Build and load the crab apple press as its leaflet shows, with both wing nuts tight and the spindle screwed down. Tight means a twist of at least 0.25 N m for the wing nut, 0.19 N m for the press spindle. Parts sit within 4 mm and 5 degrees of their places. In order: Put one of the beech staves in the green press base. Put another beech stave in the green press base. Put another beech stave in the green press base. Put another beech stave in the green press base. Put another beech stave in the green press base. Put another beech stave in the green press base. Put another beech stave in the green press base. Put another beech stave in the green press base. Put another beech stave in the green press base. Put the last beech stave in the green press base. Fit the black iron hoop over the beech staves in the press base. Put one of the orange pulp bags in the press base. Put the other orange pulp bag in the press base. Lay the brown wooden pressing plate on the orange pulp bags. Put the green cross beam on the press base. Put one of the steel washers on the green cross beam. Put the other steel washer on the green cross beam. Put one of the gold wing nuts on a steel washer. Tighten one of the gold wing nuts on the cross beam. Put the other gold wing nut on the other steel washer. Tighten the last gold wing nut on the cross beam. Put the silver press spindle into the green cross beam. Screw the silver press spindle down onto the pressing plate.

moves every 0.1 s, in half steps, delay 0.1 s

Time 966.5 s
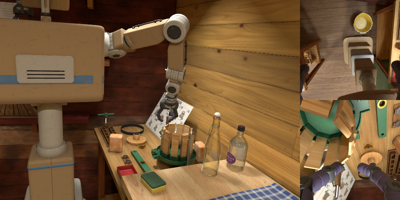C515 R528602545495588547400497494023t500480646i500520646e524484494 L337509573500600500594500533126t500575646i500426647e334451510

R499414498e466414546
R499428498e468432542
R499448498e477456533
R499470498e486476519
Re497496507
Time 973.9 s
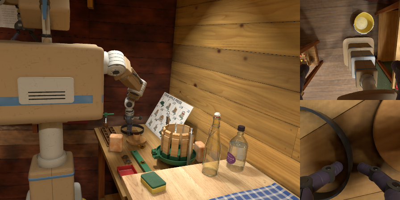C515 R475667639503598520487520403018t500483646i500517647e487572577 L337529573500600500594500533126t500575646i500426647e334471509

Rt500505500i500495500
Rt500505500i500495500
Rt500505500i500495500
Rt500505500i500495500
Rt500505500i500495500
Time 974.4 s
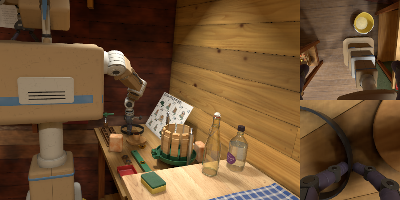C515 R475667639503598520487520403003t500490646i500510647e487572577 L337529573500600500594500533126t500575646i500426647e334471509

Rt500499500i500495500
Rt500513493i500480490
Rt500527483i500463473
Rt500536473i500453457
Ri500455459
Rt500535474
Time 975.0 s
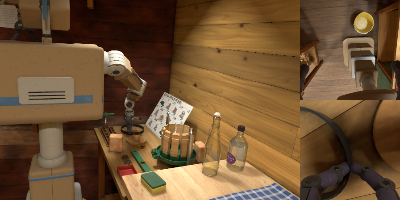C515 R475667639503598520486520403000t500493645i500506645e487572577 L337529573500600500594500533126t500575646i500426647e334471509

Ri500455460
R498494497501500502500
hold
R499494496
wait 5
R499492496
hold
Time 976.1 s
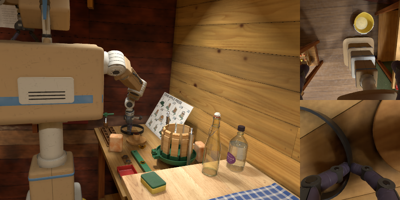C515 R475667638502598520486520403000t500493645i500506645e487572577 L337529573500600500594500533126t500575646i500426647e334471509

hold
hold
R501480497
R501462497
R498444497
